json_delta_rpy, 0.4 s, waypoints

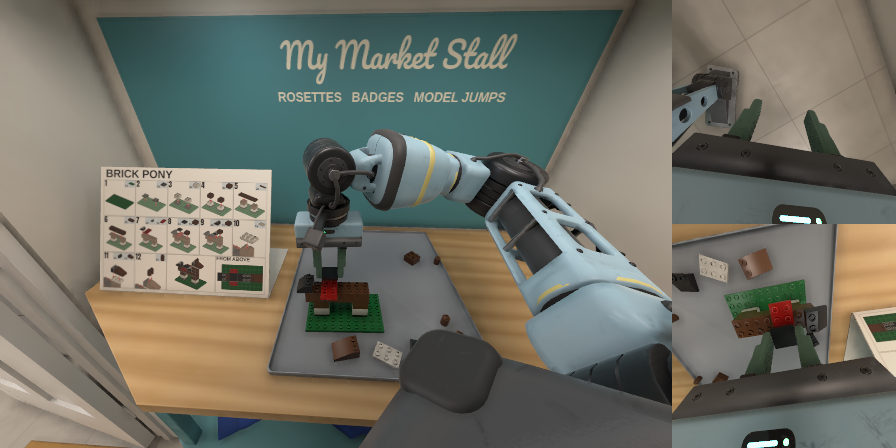R 436 -288 981, 0 0 -100, 68 73 0, 31. L -33 293 260, -32 0 -95, 1 100 0, 60. Base. Head -45 31. Camera 193 -63 1286, 61 -61 -52, -71 -71 0

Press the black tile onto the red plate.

{"right": {"position": {"x": -5.7, "y": 5.7, "z": -10.0}, "rotation": {"roll": 0.1, "pitch": 0.0, "yaw": -2.5}, "grip": 0.00}, "left": {"position": {"x": -0.9, "y": -0.2, "z": 0.1}, "rotation": {"roll": 0.3, "pitch": -0.6, "yaw": 0.4}}, "base": {"forward": 0.1, "left": 0.0, "turn_left": 0.0}, "head": {"pan": 0.5, "tilt": 0.0}}
